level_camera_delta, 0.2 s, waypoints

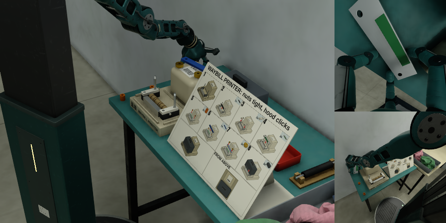R 117 977 1730, 10 100 -1, -76 7 -65, 62, tips 0 -37 153, 41 24 153, -28 16 151. Base. Camera 994, 0 55 83, 100 0 0

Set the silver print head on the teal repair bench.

R498502498499501500510t500500500i500500500m487507504 B501500500
